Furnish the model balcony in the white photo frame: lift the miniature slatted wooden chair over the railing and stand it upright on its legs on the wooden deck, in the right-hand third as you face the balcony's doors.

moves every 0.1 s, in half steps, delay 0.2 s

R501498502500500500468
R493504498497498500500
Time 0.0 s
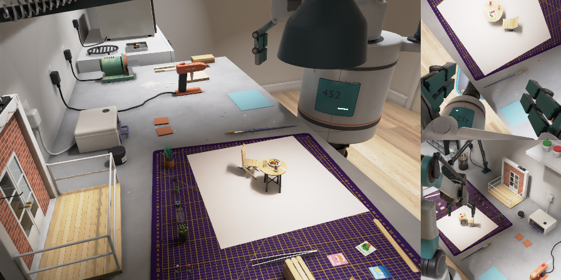C530 R542550413500600500414500551120e598411477

R481514490496498501460
R464526481493494501460
R451538471489490502460
R443546465483488502460
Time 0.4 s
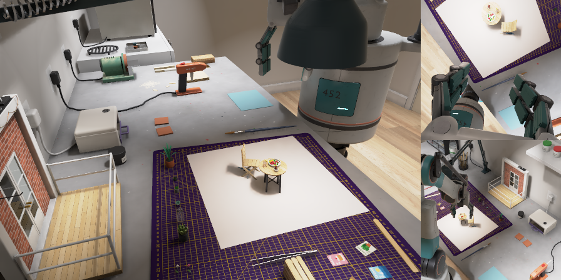C530 R539552411500600498413501550073e596412476

R439552463480486502465
R437554462480484502500
R442556461480484502500
R451552466483488505500
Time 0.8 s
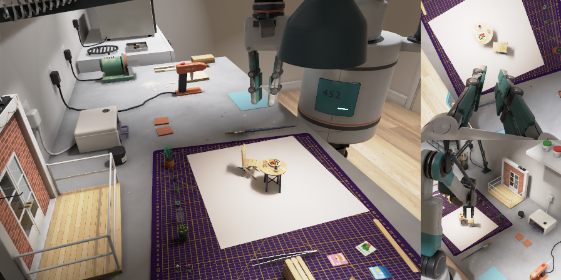C530 R526564403500599485409506540024e583418466

R463546474487492503500
R477536483493494501500
R489526488496496501500
R498514494
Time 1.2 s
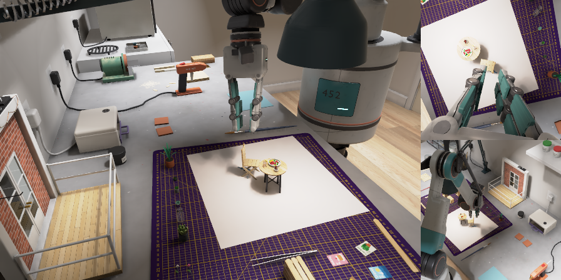C530 R516576395500597474405509531024e569427458

hold
R501498502
hold
hold
hold
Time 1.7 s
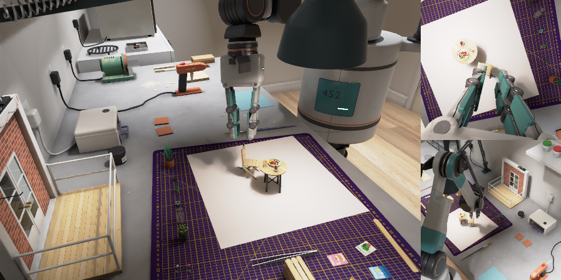C530 R515579394500596473405508530024e566430455

hold
R501494502
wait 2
R501500502
R502512496
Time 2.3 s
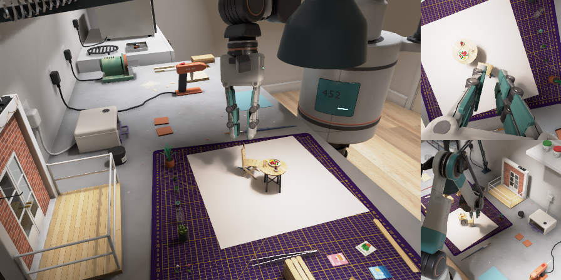C530 R515578394500596473405508530024e566430455

R502526490499498498500
R501534489
R499532490500498500500
R501526492
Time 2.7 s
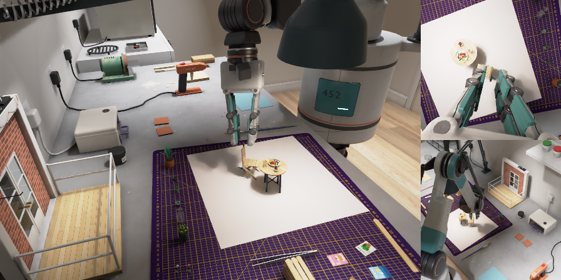C530 R515583393501596472405509529024e564433453

R502520493
R502512496
R502508499
hold
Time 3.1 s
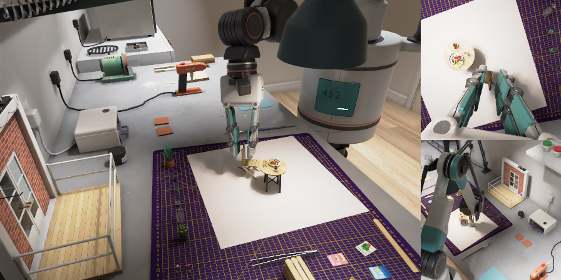C530 R515588391501596473405509529024e560438449

hold
R501496502500500500476
hold
hold
hold
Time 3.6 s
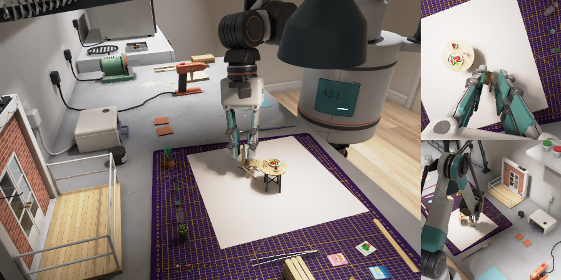C530 R515590391501596473405509529024e559439448

hold
hold
hold
hold
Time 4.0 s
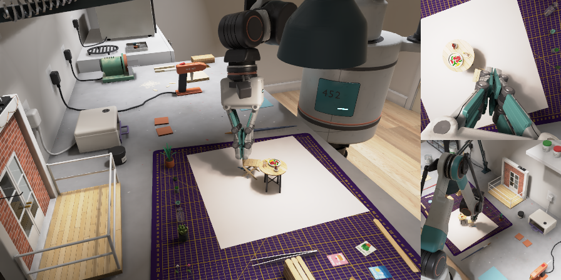C530 R515590391501596473405509529002e559439448

R501478502
R500454500
R498428501500506500500
R492414499498512501500
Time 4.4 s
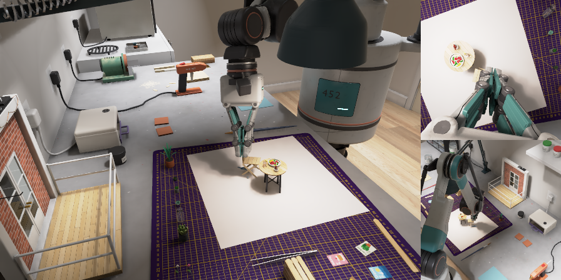C530 R515587390501596473405509529002e560438449

R468412494498520501500
R441422488500528500500
R416444483500532500500
R402468479498534501500
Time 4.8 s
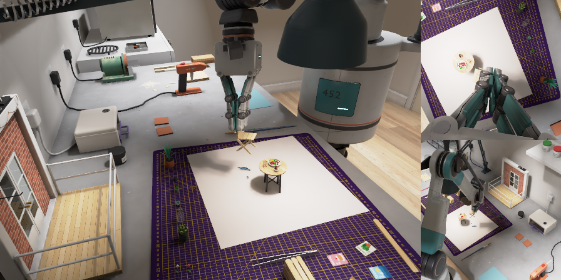C530 R510569389498596473409509540002e569427457

R398484478498538501500
R399494479498538501500
R402498479500538503500
R403498481500538503500
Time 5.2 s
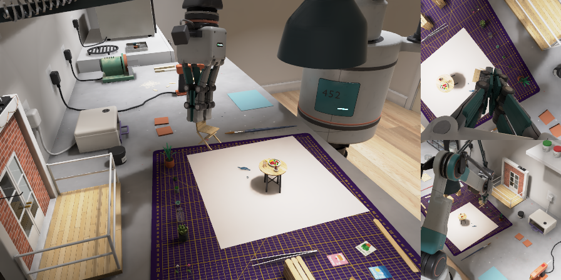C530 R489563385491596475422510562002e566429458

R402496479500538503500
R401498481498538501500
R399498479498536501500
R396498479500536503500
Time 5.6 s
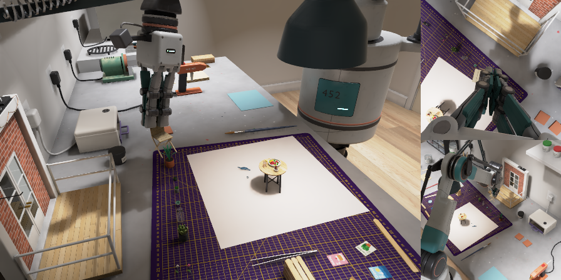C530 R467562380484596478443509581002e557437454

R395498478500534503500
R396500479500530503500
R409504481500524503500
R426510485500516503500
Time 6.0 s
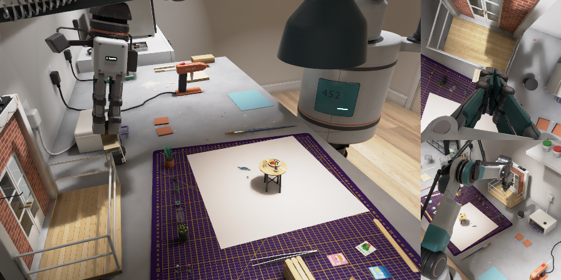C530 R445563375479596483465509593002e547449449

R452516491498508501500
R478520496
R493514498
hold
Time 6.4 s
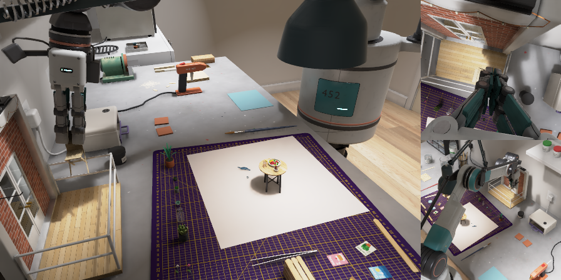C530 R430566373478596486475509596002e539463446

hold
hold
hold
R503516500
R502534499
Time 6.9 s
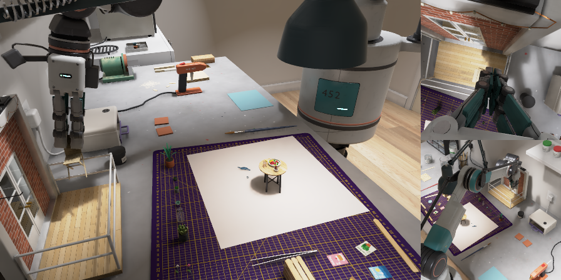C530 R430567373477596485475509596002e538465445

R500548497
R502552499
R503550500
R501542502
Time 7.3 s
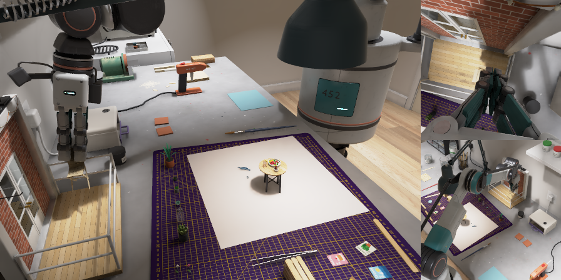C530 R430575372477596485475509596002e536469444

R501534502
R503526500
R503516500
R503508500
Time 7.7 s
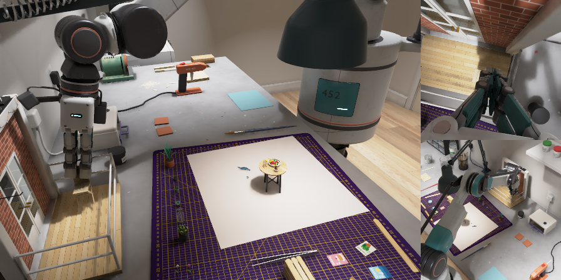C530 R429585372477596485475509596002e534475443

hold
R503498500
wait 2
R501498502498500501510
R501498502498500501507
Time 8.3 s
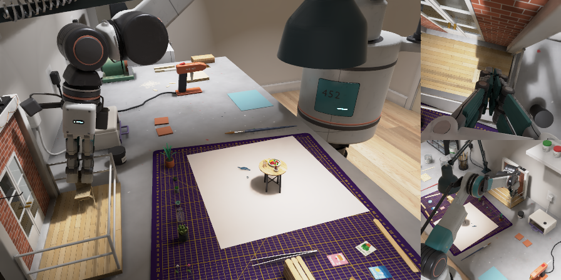C530 R429588372477596485475509596002e534477442

hold
hold
hold
hold
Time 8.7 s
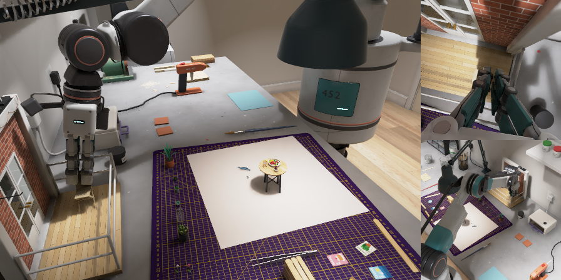C530 R429588372477596485475509596014e533477442

R506486500
R508474503
R514454507
R518434511
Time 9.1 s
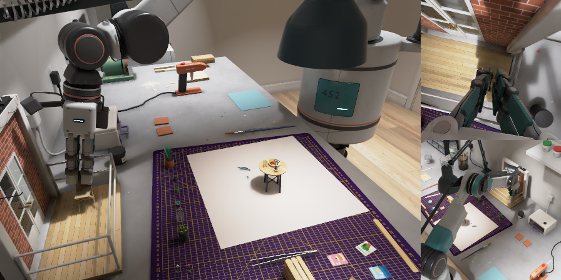C530 R429588372477596485475509596013e534476443

R532422515501500502540
R553424520501500502540
R567442521500500500540
R572468522500500500540
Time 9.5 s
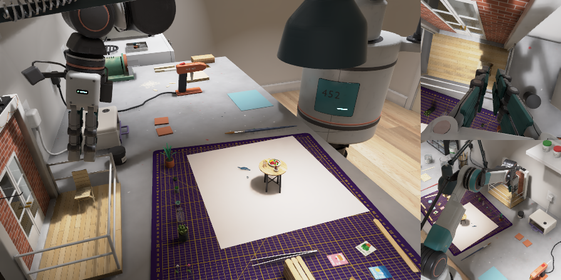C530 R433575374477596485475509596015e538464445

R564490518502500499540
R549496513502500499540
R528498507500500500538
hold
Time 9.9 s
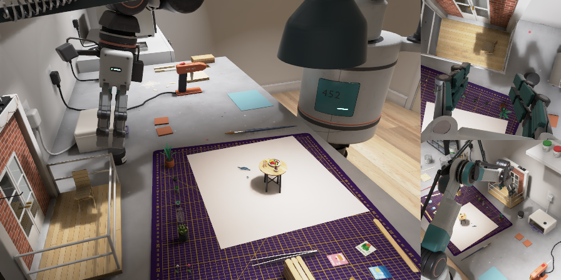C530 R449567379476596485475509596095e547450449

hold
hold
hold
R504496502
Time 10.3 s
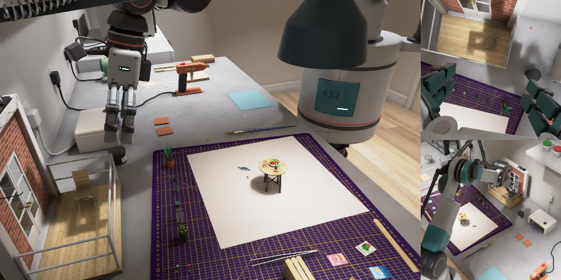C530 R451568380476596485475509596120e549447449

hold
hold
hold
hold
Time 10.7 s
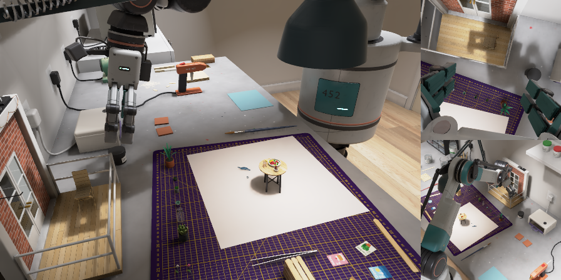C530 R451568380476596485475509596120e549447449

hold
hold
hold
hold
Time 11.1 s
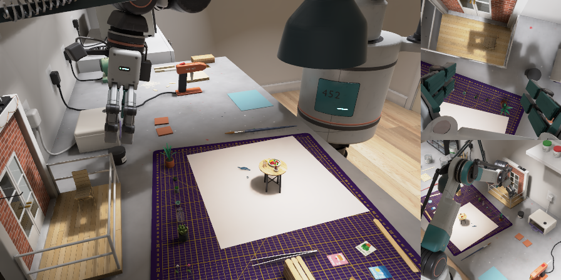C530 R451568380476596485475509596120e549447449

hold
hold
hold
hold
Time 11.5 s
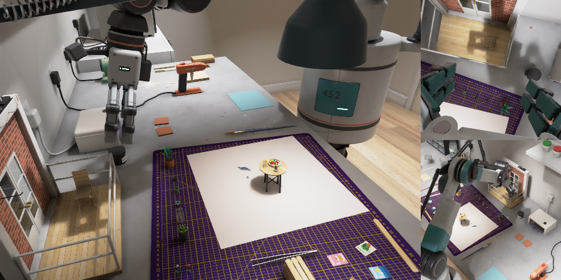C530 R451568380476596485475509596120e549447449

done
